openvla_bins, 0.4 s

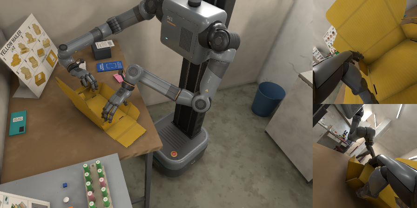R -354 -84 1274, 34 89 29, 67 -1 -74, 57, tips 16 8 123, 27 82 124, 6 81 124, -13 41 61. L -203 36 1161, -13 75 64, 61 -45 65, 96, tips 17 26 116, 30 -118 117, 6 -122 116, -19 -119 114. Base. Camera 1743, 5 -69 -72

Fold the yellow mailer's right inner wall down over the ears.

128 128 128 128 128 128 112 128 128 128 128 128 128 128 127 128 128 128 128 132 108 111 128 128 128 255 128 123 130 127 135 132 128 132 131 129 135 132 128 128 128
